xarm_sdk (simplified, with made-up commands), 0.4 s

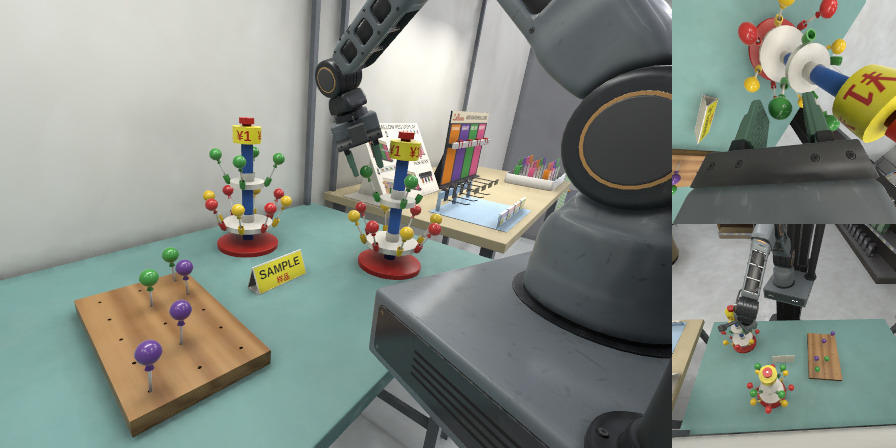R 545 -36 236, -16 -36 -92, -42 -82 39, 44. Base. Camera -72 400 365, 81 -49 -34, -49 -87 7
arm.set_servo_cartesian([544.7, -36.2, 235.8, 156.8, -1.4, -26.8])
arm.set_gripper_position(395)
base.move(0.0, 0.0, 0.0)

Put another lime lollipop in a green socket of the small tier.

arm.set_servo_cartesian([542.9, 46.0, 249.9, 160.0, 0.1, -20.8])
base.move(0.2, 0.0, 0.0)
